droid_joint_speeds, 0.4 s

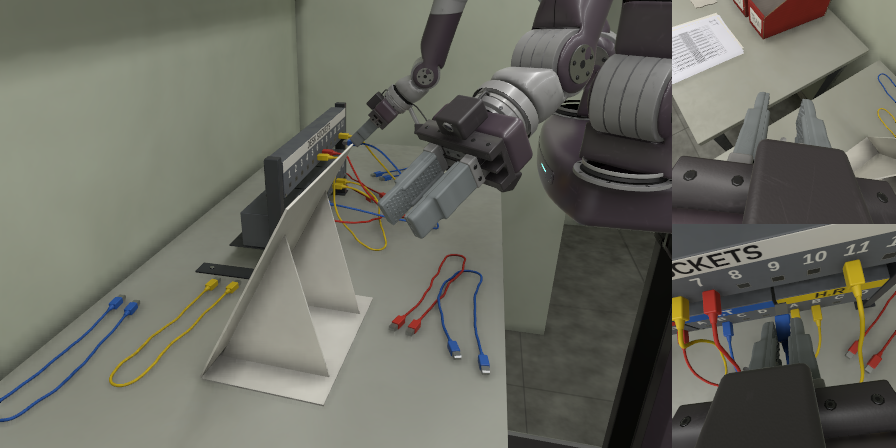R joints 12 29 25 109 -18 -28 8, 546 -261 209, 69 0 -72, -1 -100 0, 14. L joints 55 -4 27 130 -9 -31 4, 320 525 364, 55 64 -53, 76 -65 -1, 29. Torso joints 794. Base. Camera 263 987 563, 24 -88 -41, -97 -26 -1

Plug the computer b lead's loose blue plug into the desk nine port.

[-0.01, 0.05, 0.00, -0.06, 0.02, 0.01, -0.03, 1.00, 0.00, 0.00, 0.00, 0.00, 0.01, 0.00, 0.00, 0.69, 0.000, 0.000, 0.000, 0.000]
